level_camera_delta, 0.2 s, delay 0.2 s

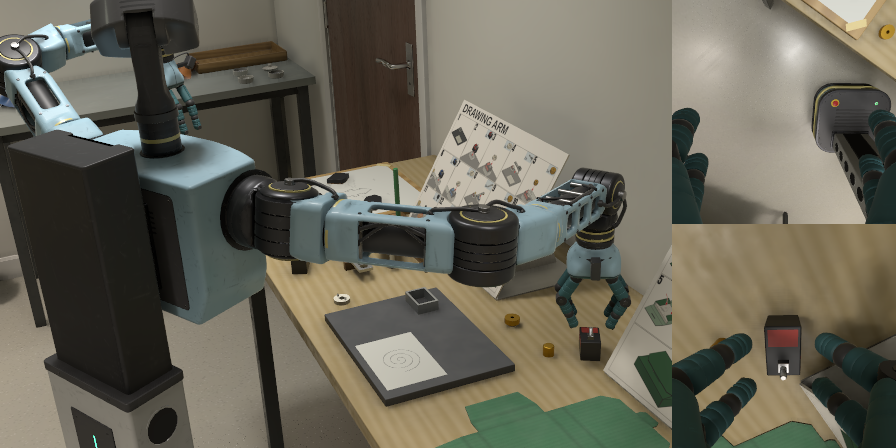R 364 759 1277, 0 100 0, 98 0 -20, 42, tips 19 -29 131, 19 29 131, -19 29 131, -19 -29 131. L -400 540 1831, 0 100 0, 77 0 -64, 112, tips 19 66 131, 19 -66 131, -19 -66 131, -19 66 131. Base. Camera 830, -3 40 91, 100 8 0

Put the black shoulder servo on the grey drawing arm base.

R500533496500499500501t500500500i500501500m500501500r500499500 L500500500500500500500 B500500500
